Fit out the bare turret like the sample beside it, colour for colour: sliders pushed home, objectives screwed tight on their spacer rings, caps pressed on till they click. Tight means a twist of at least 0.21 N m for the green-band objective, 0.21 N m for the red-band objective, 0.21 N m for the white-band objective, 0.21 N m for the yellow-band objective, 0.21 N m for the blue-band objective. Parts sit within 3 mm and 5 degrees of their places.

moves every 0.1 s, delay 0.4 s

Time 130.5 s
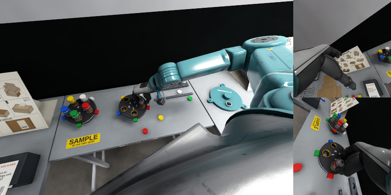C553 R496619325501600499410501544024t514527624i524566625m507565626e589552323 L375516267500600500552500414096t515512623i521394624m504394625e377522200 E469554

R499497499501498499500t500499500i500501500m500501500
R500496499501470499500t500498500i500502500m500502500e523480499
R501498499500452500500t500498500i500503500m500502500e536469496
R500499499500446500500t500495500i500505500m500507499
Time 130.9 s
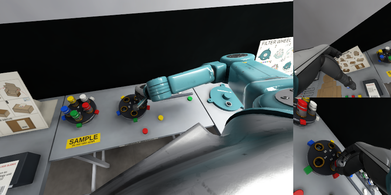C553 R497619325499600499460500592026t514526624i524567625m507566626e579566324 L375516267500600500552500415096t515512623i521394624m504394625e377522200 E469554

R500499500500449500500t501496500i500505500e519468499
R499499499500454501500t501498500i500503500e505465505
R500499500500459501500m500501500e494464509
R500500501500464500500m500499500
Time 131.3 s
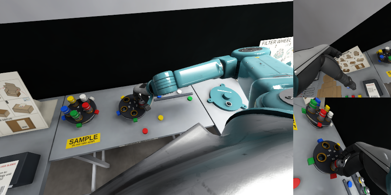C553 R497618325501600500423501564031t514523624i524570625m507569626e585560323 L375516267500600500552500414096t515512623i521394624m504394625e376522200 E469554

R500499502500467500500e487483508
R500500501500467500500
R500500501500464500500
R499500499499460500500
